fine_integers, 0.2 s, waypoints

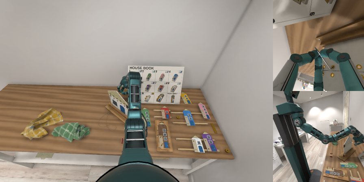R 682 121 154, 10 46 -88, -98 19 -1, 3, tips 0 -8 153, 11 6 153, -7 4 153. Base. Camera 110 2 755, 69 2 -72, 2 -100 0
68162,12134,15448,-17369,20949,4252,297,0,-798,15335,1122,648,15257,-729,421,15303,0,0,0

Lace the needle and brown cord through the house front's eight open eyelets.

68084,12121,16234,-17428,20887,4003,0,0,-613,15242,556,367,14998,-374,147,15095,-1,0,-4
